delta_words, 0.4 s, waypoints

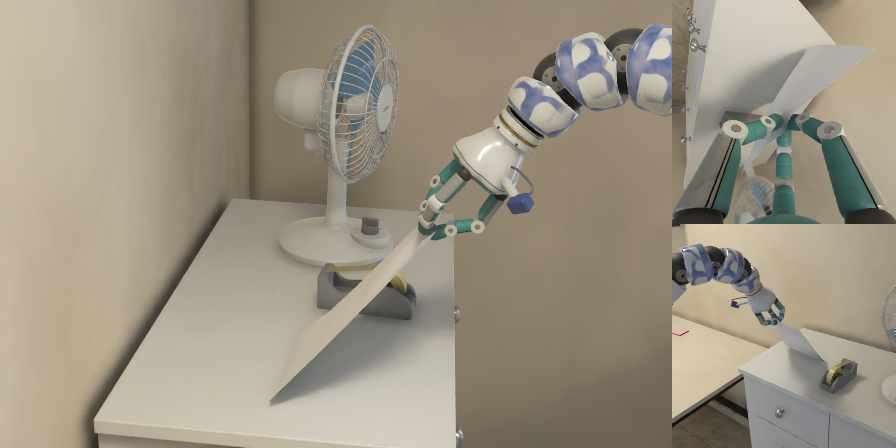R 135 440 1090, -58 81 9, -80 -59 12, 2, tips 0 -10 146, 7 4 146, -7 4 146. Camera 666, 1 38 93, 100 -3 0

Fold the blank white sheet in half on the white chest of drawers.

R left 63 up 68 away 8 tipnear 1 tipright 4 close 2t500500500i499499499m501499499
